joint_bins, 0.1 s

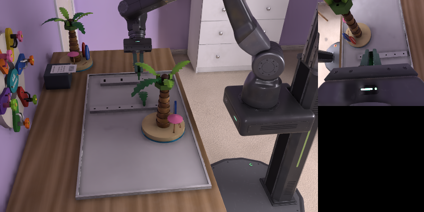R joints 20 43 74 37 81 58, 547 -94 191, 0 63 -78, 100 0 1, 11. Torso joints 436. Base. Camera 625 1091 838, -11 -81 -57, -99 12 2

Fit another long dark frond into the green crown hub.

126 115 137 126 129 132 0 128 128 128 128
